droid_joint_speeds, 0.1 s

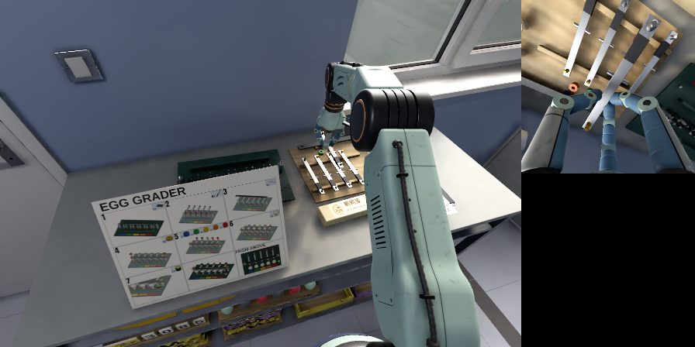R joints 17 55 52 -1 69 -106, 633 -209 115, -2 -3 -100, 3 100 -4, 10, tips 0 -18 147, 9 6 144, -7 6 143. Torso joints 313. Base. Head -15 48. Camera 45 190 704, 65 -17 -74, -26 -97 0

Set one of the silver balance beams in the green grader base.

[-0.41, -0.02, 0.03, -0.08, 0.00, 0.47, 1.00, 0.000, 0.000, 0.000, 0.000, 0.000, 0.000, 0.000, 0.000, 0.000, 0.000, 0.000, 0.000, 0.00, 0.00, 0.00]
